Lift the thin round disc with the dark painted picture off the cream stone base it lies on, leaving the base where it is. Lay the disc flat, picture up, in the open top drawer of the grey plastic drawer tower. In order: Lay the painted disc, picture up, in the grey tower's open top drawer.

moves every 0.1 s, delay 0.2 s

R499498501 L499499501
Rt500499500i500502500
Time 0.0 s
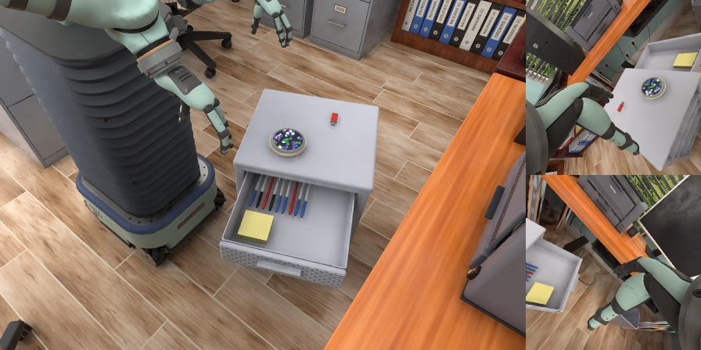C549 R478602357500600500579500439080t513490603i518589604m503590605e402522339 L506619463500600500421500561080t513510603i518411604m503410605e448616523

Rt500493497i500508496m500505498
R499499500t500487493i500514492m500511494
Rt499483489i500518487m500516489 L500498500
Rt499485489i500516489m500516488
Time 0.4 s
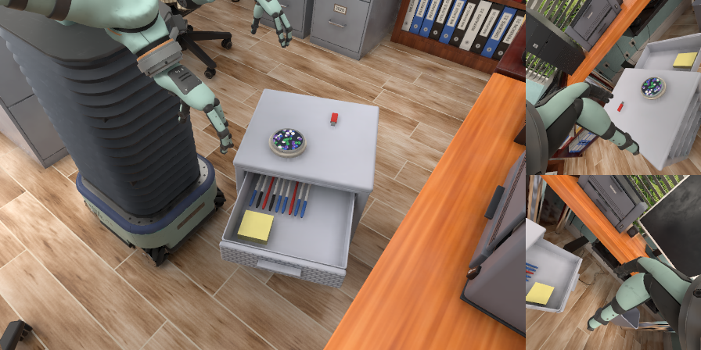C549 R478602357500600500579500439080t512488603i518590604m503590605e402522339 L506619463500600500421500561080t513510603i518411604m503410605e448616523

Rt499490491i500510491
Ri500505495m500507495
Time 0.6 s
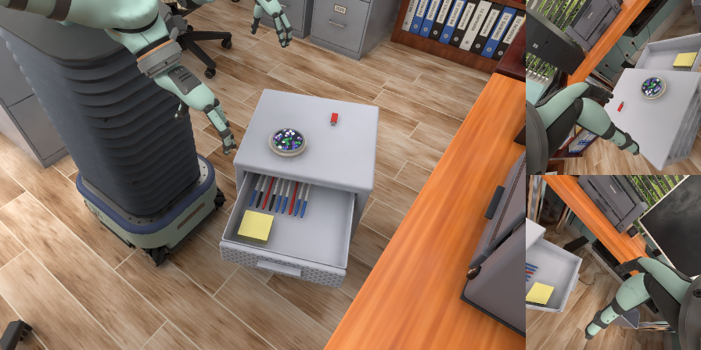C549 R478602357500600500579500439080t512478598i518600599m503599600e402522339 L506619463500600500421500561080t513510603i518411604m503410605e449616523

Rm500503498
Rt501500499i500499500m500499500
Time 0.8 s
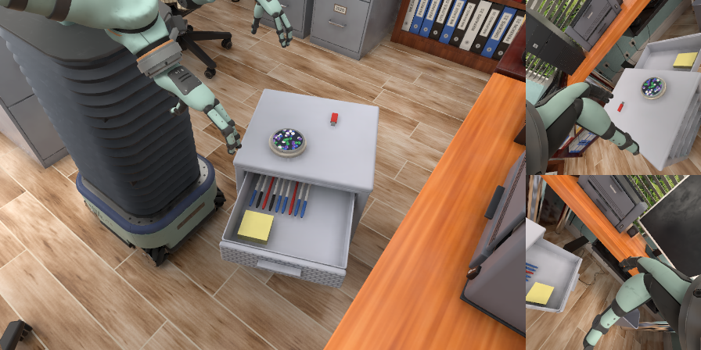C549 R478602357500600500579500439080t512471591i518608592m503608593e402522339 L506619463500600500421500561080t513510603i518411604m503410605e449616523

R503500506500499500500t501506505i500492506m500493505 L501499501
R508503514500496500500t501511509i500488509m500488509 L504498502
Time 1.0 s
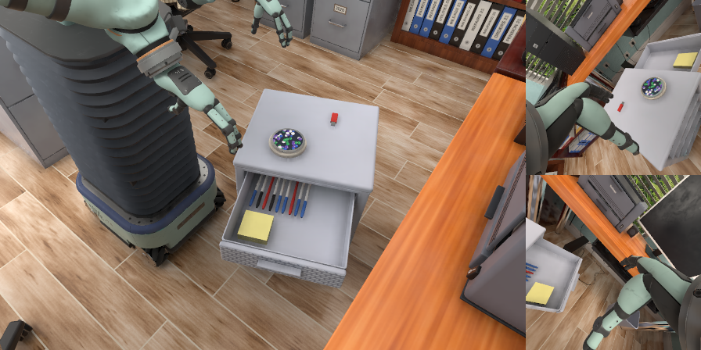C549 R478602357500600500579500439080t511469589i518609590m503610591e402522339 L506619463500600500421500561080t513510603i518411604m503410605e449616523

R515506525499493501500t501511509 L509498503
R521509535499491501500t500503503i500500499m500500499 L514498504
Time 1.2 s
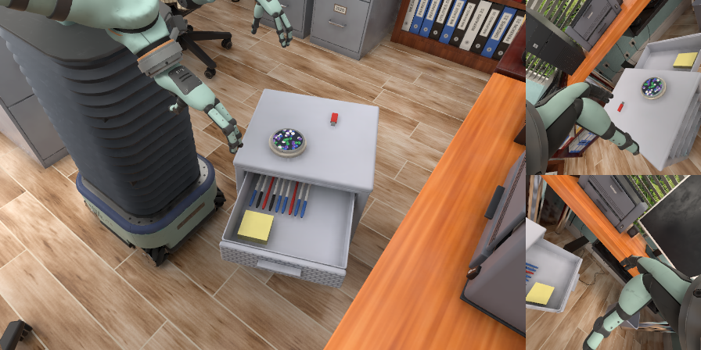C549 R479602358500600500579500439080t512470590i518608592m503609592e403522340 L506619463500600500421500561080t513510603i518411604m503410605e449616523

R525511541499490501500t500495496i500498501m500498501 L520497506
R526512543499489501500t500498498m500498501 L524497507
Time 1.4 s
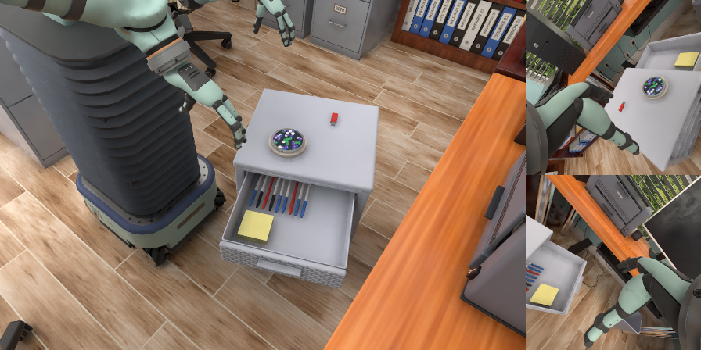C549 R482604363499600500582500443080t513477596i518600598m503601599e407523341 L508618464500600500421500561080t513510603i518411604m503410605e450616523

R526512544499488501500t500501500 L526497508
R526512544499488501500m500498502 L528496508
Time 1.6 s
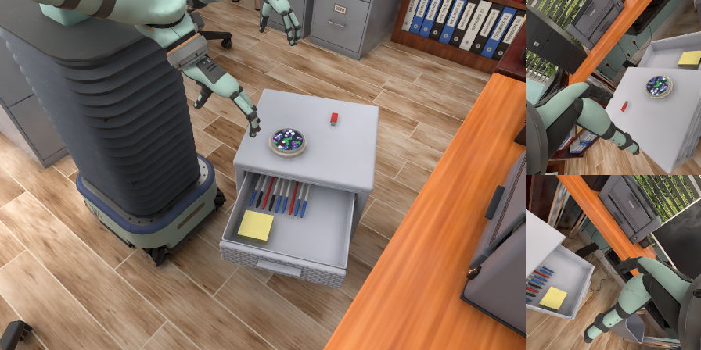C549 R487607372498600499586501450080t513477596i518601597m503602597e415526345 L513618465499600500421500561080t513510603i518411604m503410605e454616523

R526512543499488501500t500504503 L529496508
R526512543500488501500t500502501i500499500 L529496508
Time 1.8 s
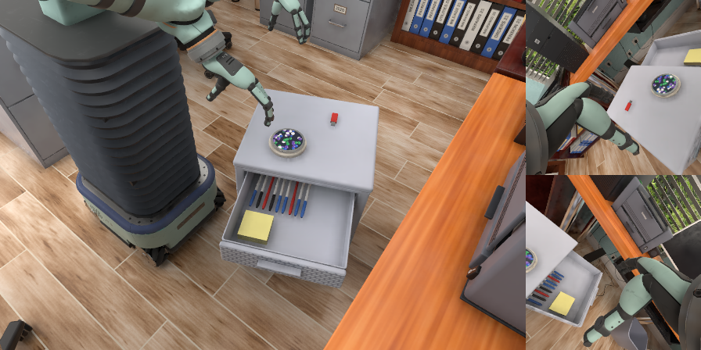C549 R493610381497600498591502458080t513476595i518598598m503599599e423528351 L519618467499600500421499561080t513510603i518411604m503410605e458615524

R526512544500489501500t500505503i500496502m500497501 L528496507
R526512543499489500500t500502501i500501499m500499500 L526496507
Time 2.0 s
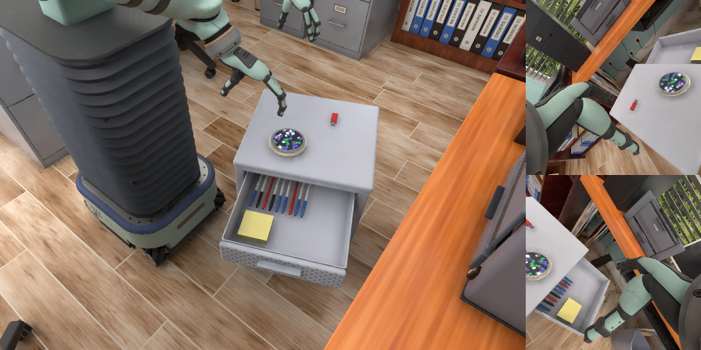C549 R499613391496600496594503466080t513478597i518598599m503598600e430531357 L525617468499600500421499561080t513510603i518411604m503410605e463613525

R525512543499488500500t500503501i500499500m500498500 L523496507
R525512542500488501500t500499500i500502500m500501500 L519496505
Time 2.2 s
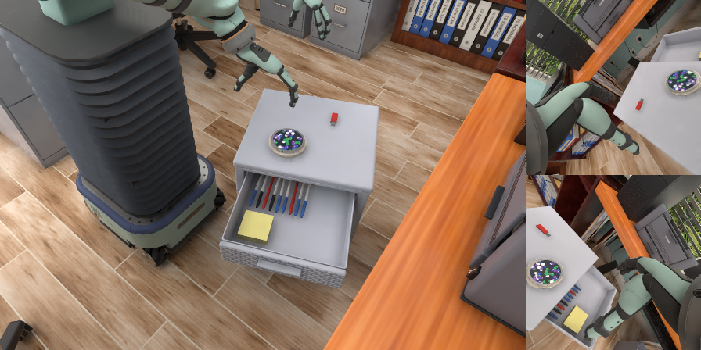C549 R505616401495600496597504474080t513480598i518597599m503598601e436535364 L532617470499600500421499561080t513510603i518411604m503410605e467612525

R522510537500491500500t500501500i500500501m501500500 L514497504e509498495
R517507528500494499500t500505502i500497501m500499500 L509497502
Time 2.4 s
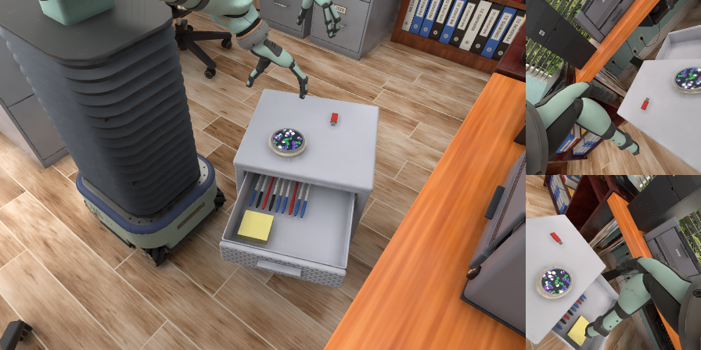C549 R511619410494600494598504483080t513482599i518597599m503597601e441538372 L537617472499600500421499561080t513510603i518411604m503410605e471610525

R510503517500496499500t500499500i500500499m500501500 L504498501
Ri500501499
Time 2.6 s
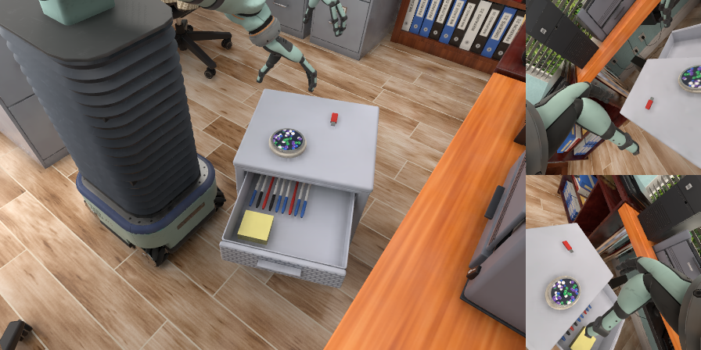C549 R516622419494600494599506490080t513482599i518598599m503597601e445542380 L541616473499600500421500561080t513510603i518411604m503410605e473610525

R499499501
Ri500501500
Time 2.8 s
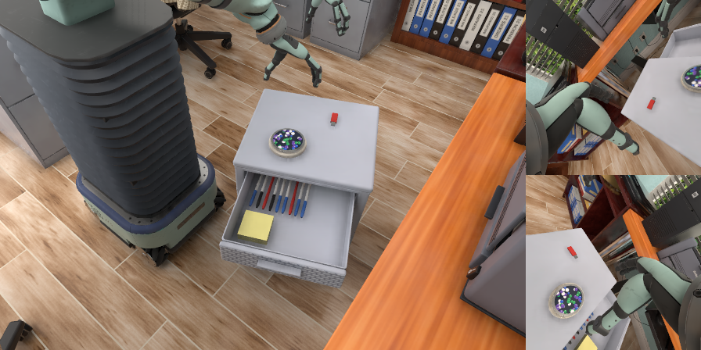C549 R518623423494600493600505493080t513484600i518595600m504597601e446544385 L542616473499600500421500561080t513510603i518411604m503410605e474610524

hold
hold
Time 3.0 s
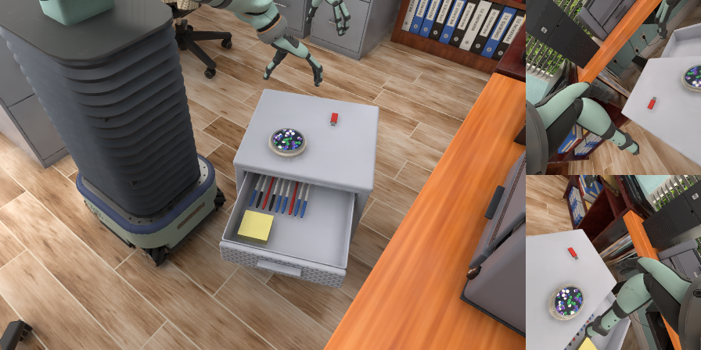C549 R519623424495600493600505494080t513482599i518597599m504598601e446545385 L542616473499600500421500561080t513510603i518411604m503410605e474610524

R498498499
R498497499 L498496500
R498497499
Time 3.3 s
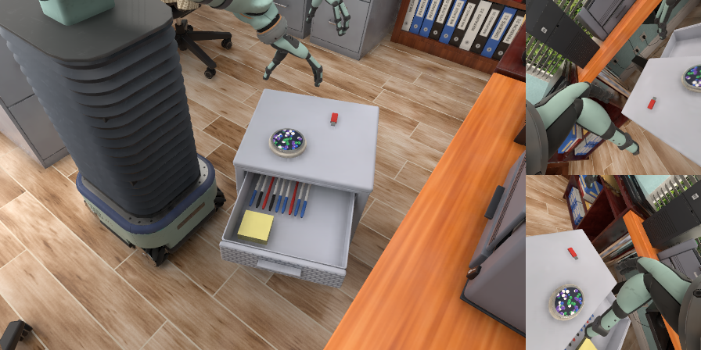C549 R519623424495600494600505494080t513481599i518598599m504598601e446545385 L542616473500600500421500561080t513510603i518411604m503410605e474610524

hold
hold
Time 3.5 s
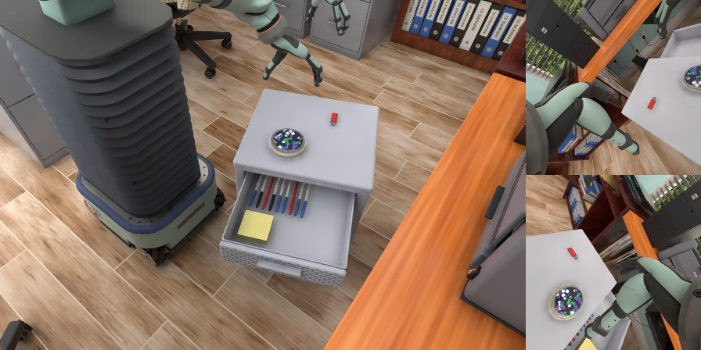C549 R518623423495600494600505494080t513481599i518598599m504598601e446544385 L542616473500600500421500561080t513510603i518411604m503410605e474610524

hold
R498501500 L498501500e502500504
R498507500e503506501 L498507500e506501513
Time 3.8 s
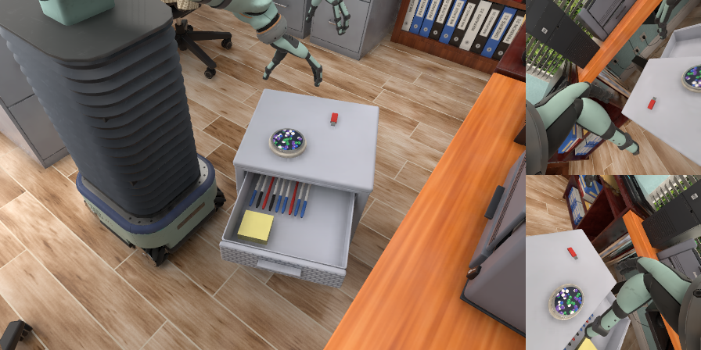C549 R518623423495600494600505494080t513481599i518598599m504598601e446544384 L542616473500600500421500561080t513510603i518411604m503410605e474609524

R498514500500500501500e506510500 L499514500e510504519
R499520500e508515499 L499520500500500501500e512508521
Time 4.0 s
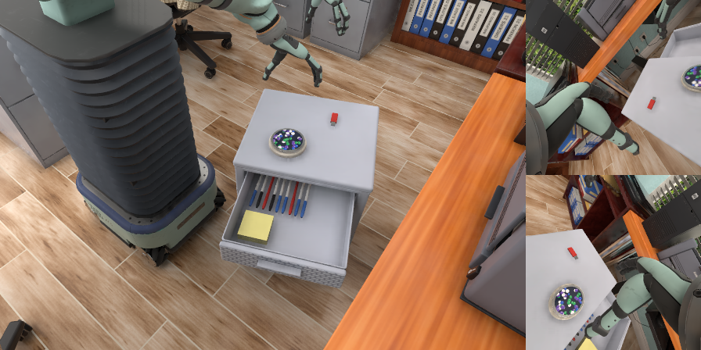C549 R518624423495600494600505494080t513481599i518598599m504598601e446545384 L542617473500600500421500561080t513510603i518411604m503410605e474609525

R500525500e509519498 L499525500e511510520
R500525500e509521497 L499525500500500500500e510511518
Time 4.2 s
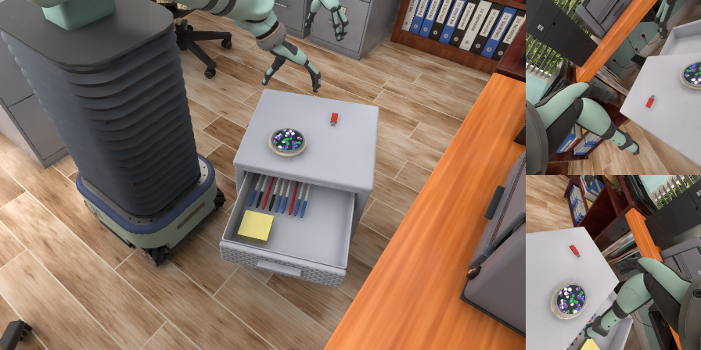C549 R518629424494600494600506494080t513481599i518598599m504598601e447547384 L542621473499600500421499561080t513510603i518411604m503410605e475610530

R498522500501500500500e509520496 L499522500e510511515
R498518499e508517494 L498518500500500500500e510511512
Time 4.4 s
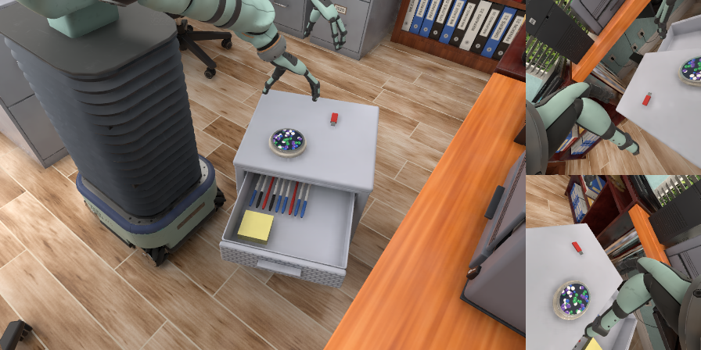C549 R518635423494600494600506494080t513481599i518598599m504598601e449551384 L542628473498600501421498561080t513510603i518411604m503410605e477613534

R498517499500500500500e508517495 L498517500e510511511
R499518500e509519496 L499518500e510511511
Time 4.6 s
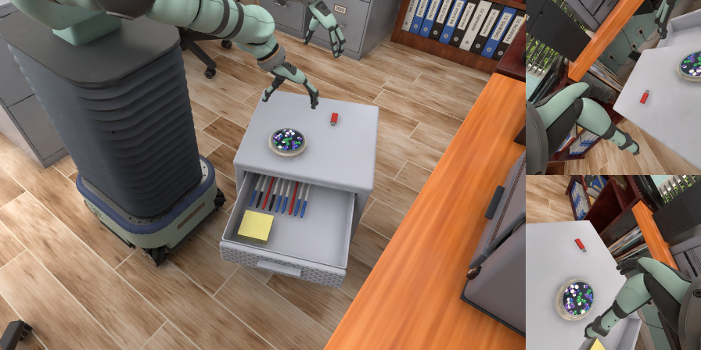C549 R518640424493600495600506494080t513481599i518598599m504598601e451555383 L542633473499600501421498561080t513510603i518411604m503410605e479615538

R499518500e509519495 L500518500e511510511
R499519500e509520495 L499519500e511509511
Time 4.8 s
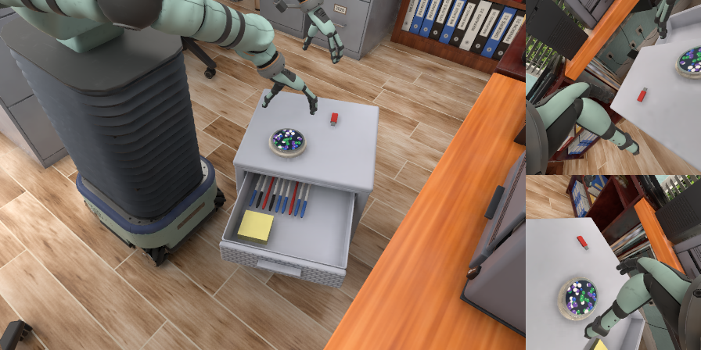C549 R518645423494600494600506494080t513481599i518598599m504598601e453559381 L542637473499600501421498561080t513510603i518411604m503410605e481618541

R499517500e509519495 L499517500e511508510
R499516500e509518495 L499516500e511507510
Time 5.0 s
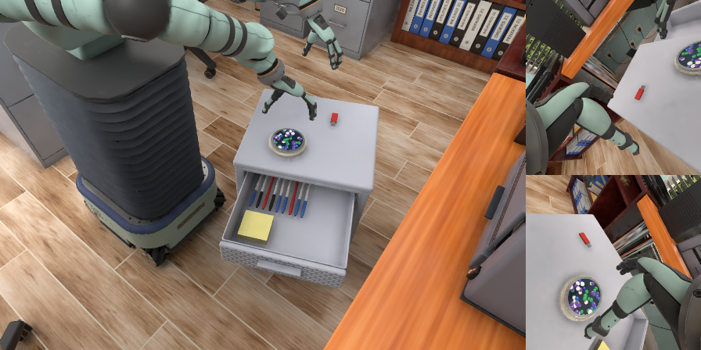C549 R518649423493600494600506494080t513481599i518598599m504598601e455563380 L542642473499600501421498561080t513510603i518411604m503410605e483620544

R499516500e509518495 L498517500e511504511
R498516500e509517496 L499516500e512501511
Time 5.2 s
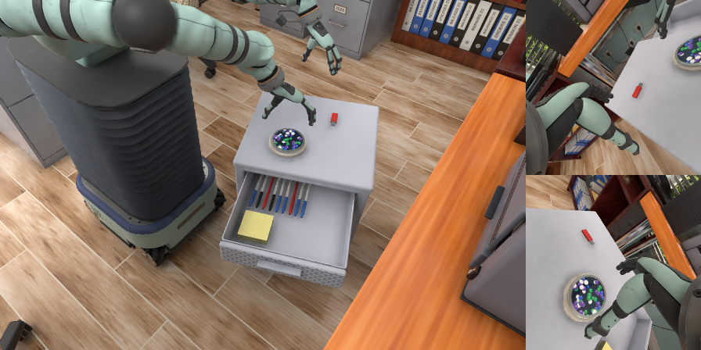C549 R518654423493600494600506494080t513481599i518598599m504598601e457567379 L542646473499600501421498561080t513510603i518411604m503410605e485622546

R498512500499500499500e508513496 L499511500e513497511
Re507508496 L499505500499500499500e513492510
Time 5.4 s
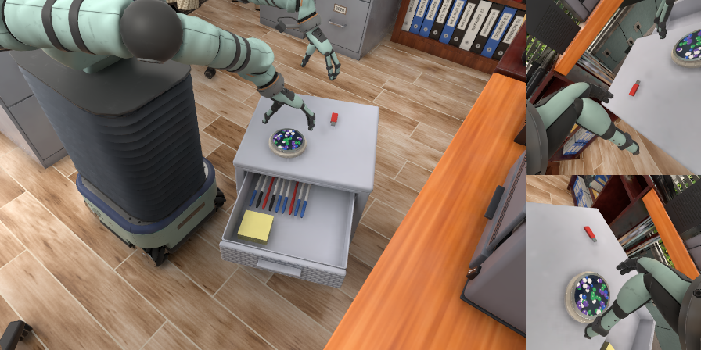C549 R518658423493600494600506494080t513481599i518598599m504598601e459570378 L542650473499600501421498561080t513510603i518411604m503410605e487623549

R499498500 L498499500e509488508
Le505491503
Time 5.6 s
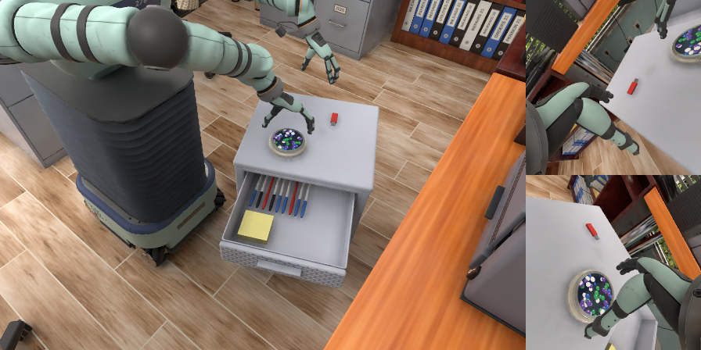C549 R518660423494600494600505494080t513481599i518598599m504598601e461573377 L542653473499600501421499561080t513510603i518411604m503410605e490622552

L498497501
R498501500
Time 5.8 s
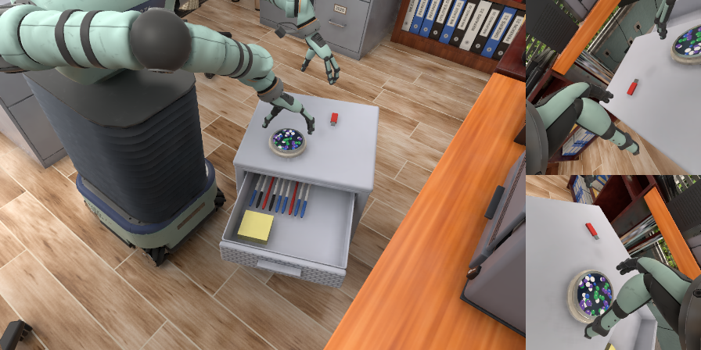C549 R519659423494600494600505494080t513481599i518598599m504598601e462573376 L542652473500600500421500561080t513510603i518411604m503410605e492619554

hold
hold
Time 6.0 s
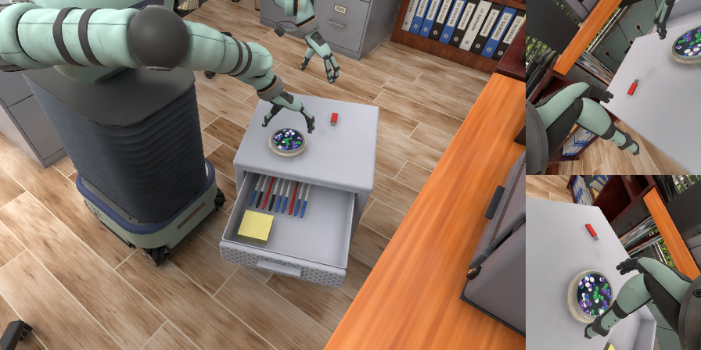C549 R518659424495600493600505494080t513481599i518598599m504598601e462573376 L542652473500600500421500561080t513510603i518411604m503410605e492618554

hold
hold
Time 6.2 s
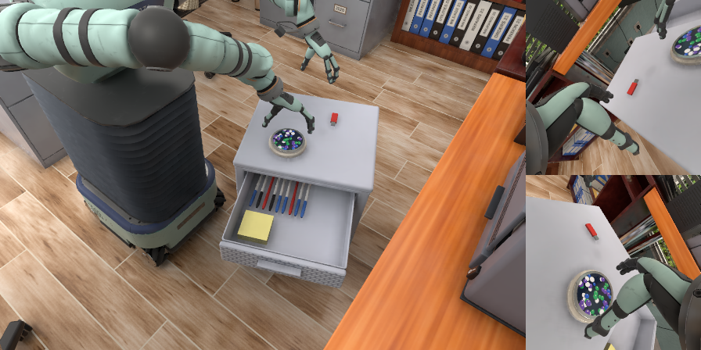C549 R518660423494600494600505494080t513481599i518598599m504598601e462573376 L542652473500600500421500561080t513510603i518411604m503410605e492618554

hold
R500509500
R501518500
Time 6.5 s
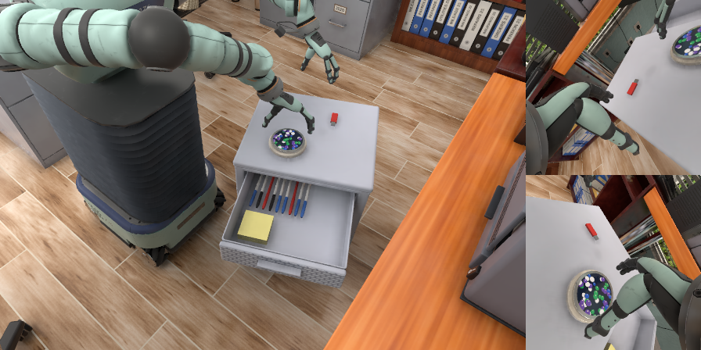C549 R518660423494600494600505494080t513481599i518598599m504598601e462573376 L542652473500600500421500561080t513510603i518411604m503410605e492618554

R500521499
R499518499
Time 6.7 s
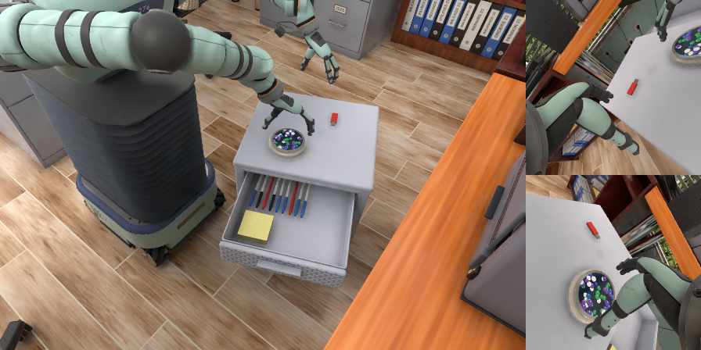C549 R519663423494600493600505494080t513481599i518598599m504598601e462574377 L542652473500600500421500561080t513510603i518411604m503410605e492618554

R498514500
R496509500
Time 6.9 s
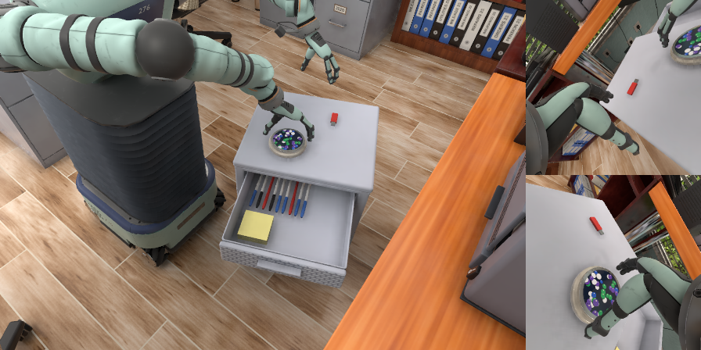C549 R519667423494600493600506494080t513481599i518598599m504598601e462578377 L542653473499600500421500561080t513510603i518411604m503410605e492618554

R497504500
hold
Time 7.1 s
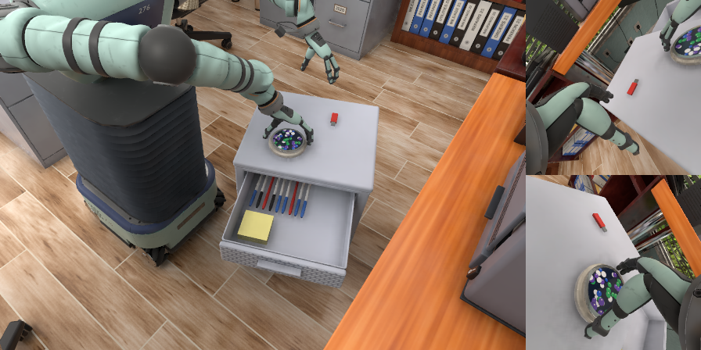C549 R518670423494600494600505494080t513481599i518598599m504598601e463581378 L542652473500600500421500561080t513510603i518411604m503410605e492618554

hold
Rt494500500
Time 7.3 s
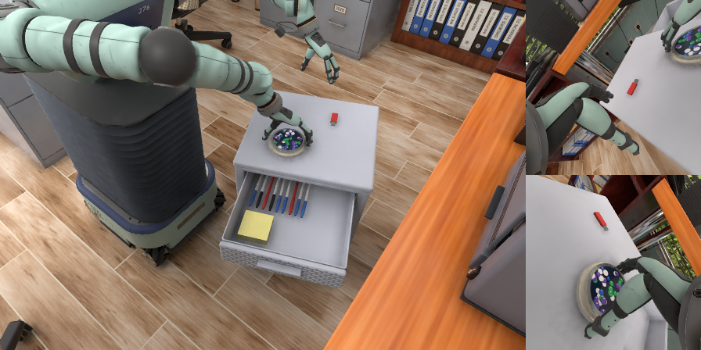C549 R518671423494600493600505494080t513481599i518598599m503599601e463581378 L542652473500600500421500561080t513510603i518411604m503410605e492618554

Rt495506503
Rt496510504
Rt500508503
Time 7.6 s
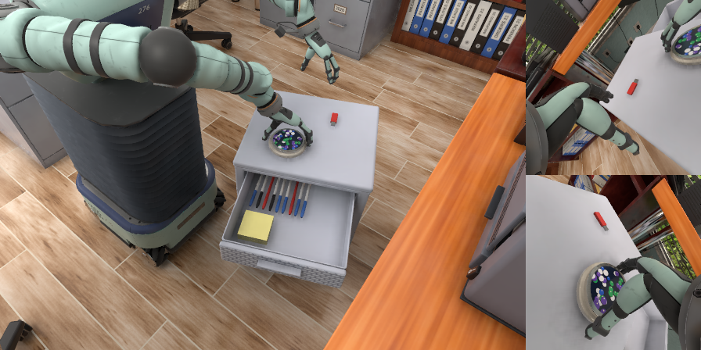C549 R518671423495600494600505494080t510481599i518598599m503599600e463581378 L542653473499600500421500561080t513510603i518411604m503410605e492618554

Rt502513504
Rt502513504m500499500
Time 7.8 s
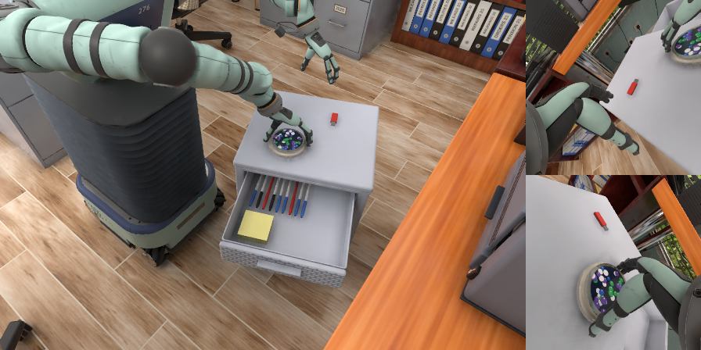C549 R518671423495600494600505494080t508487602i518598599m503599600e463581378 L542653473499600500421500561080t513510603i518411604m503410605e492618554

Rt501512503
Rt499513503
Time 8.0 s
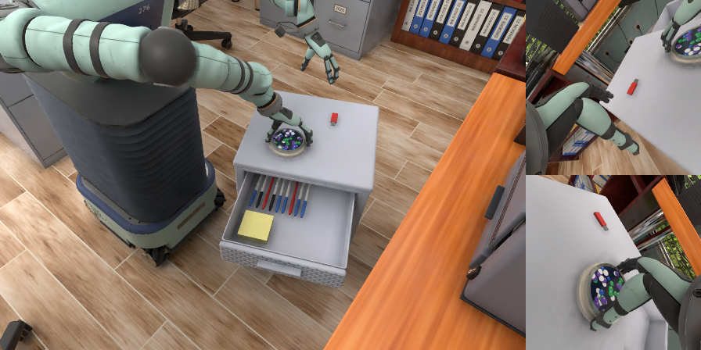C549 R518671423494600494600505494080t509492603i518598599m503599600e463581378 L542653473499600500421500561080t513510603i518411604m503410605e492618554

R499500500t499513502
Rt500511502i500499501
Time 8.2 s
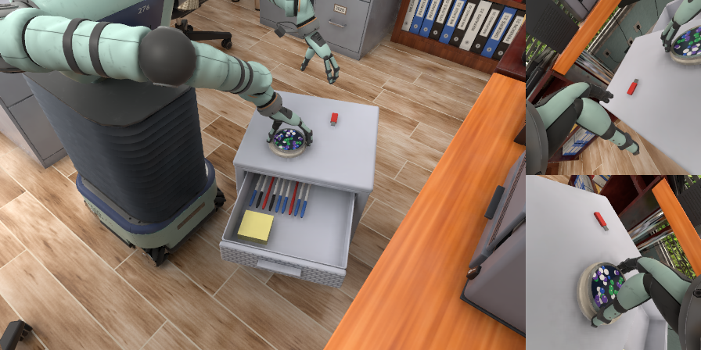C549 R518671423494600493600505494080t509495604i518598599m503599600e463581378 L542652473500600500421500561080t513510603i518411604m503410605e492618554

Rt501509501i500498501
Rt501507501
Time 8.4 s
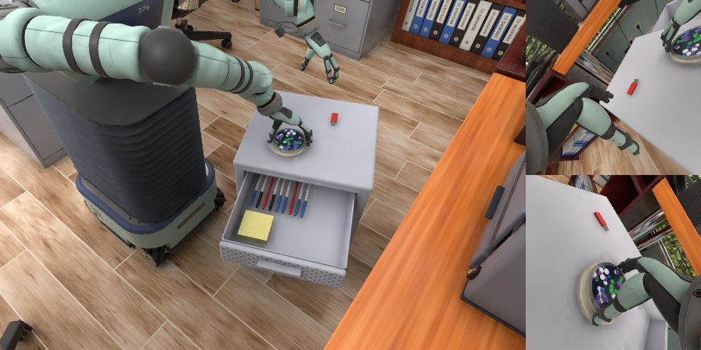C549 R518671423494600494600506494080t508497605i518599598m503599600e463581378 L542653473500600500421500561080t513510603i518411604m503410605e492618554

hold
R499499500
R499498500
R500495499
R500492499
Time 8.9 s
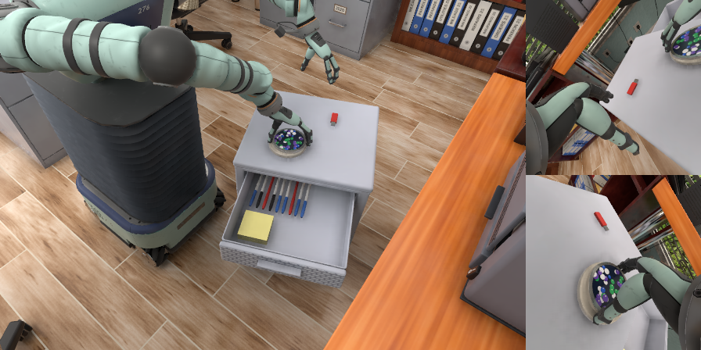C549 R518671423494600494600506494080t508498605i518599599m503599600e463581378 L542653473499600500421500561080t513510603i518411604m503410605e492618554

R499487500
R498482500
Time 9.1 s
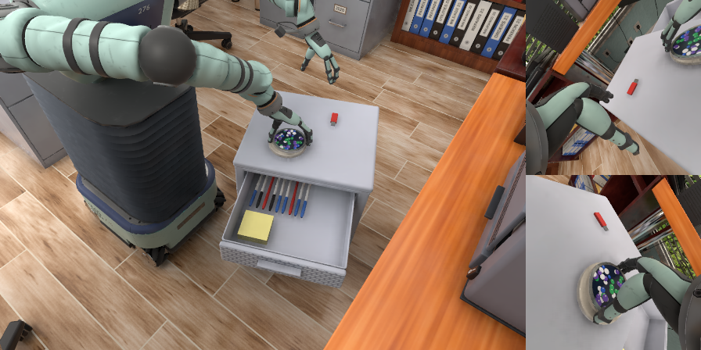C549 R518670423494600494600506494080t508499605i518599598m503599600e463581378 L542653473499600500421500561080t513510603i518411604m503410605e492618554

R499480500
R499481500
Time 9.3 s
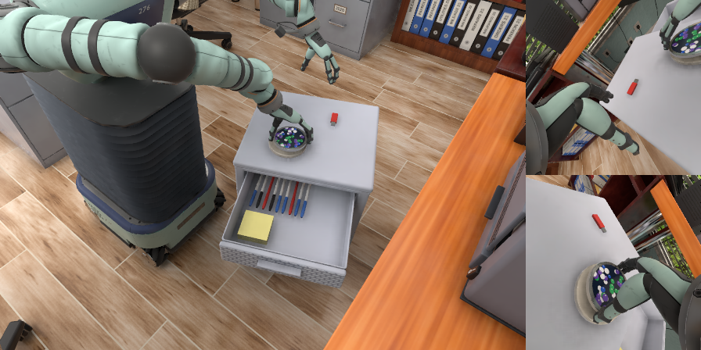C549 R518668423494600494600505494080t508499605i518599598m503599600e463579377 L542653473499600500421500561080t513510603i518411604m503410605e492618554

R499488500
Rt500505501
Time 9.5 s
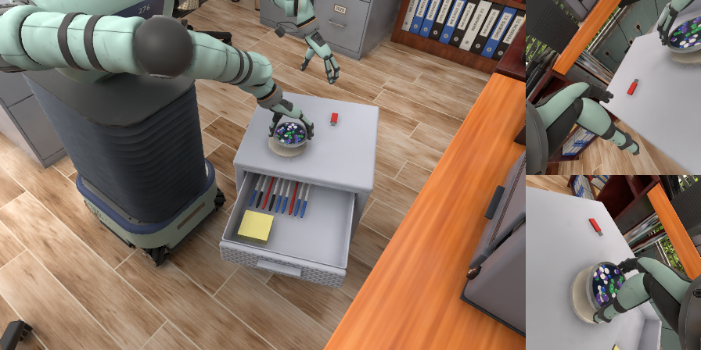C549 R518664423494600494600505494080t509499605i518599598m503599600e462576377 L542653473500600500421500561080t513510603i518411604m503410605e492618554

hold
hold
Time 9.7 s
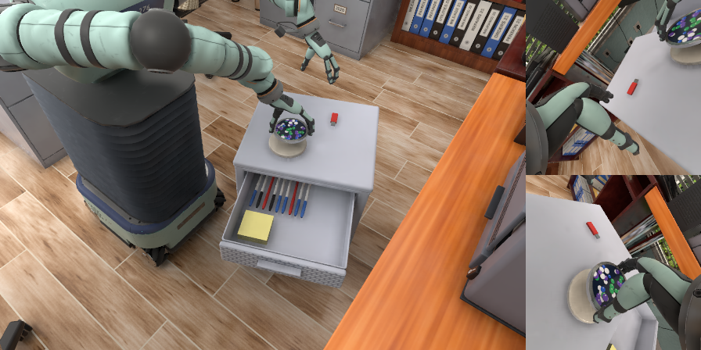C549 R518661423494600494600505494080t509499605i518599598m503599600e462574377 L542653473499600500421500561080t513510603i518411604m503410605e492618554

R500498491
R502498480500501500500
